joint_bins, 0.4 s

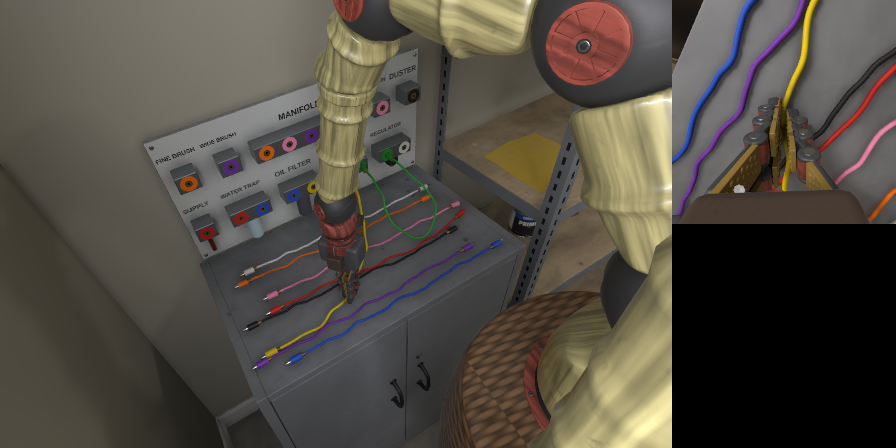R joints -18 32 47 85 2 17 -119, 509 155 18, -2 1 -100, 71 70 -1, 4. Torso joints 461. Base. Camera -45 309 781, 71 -19 -68, -36 -93 -11

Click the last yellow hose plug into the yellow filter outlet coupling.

129 123 126 131 127 132 137 0 128 128 128 128
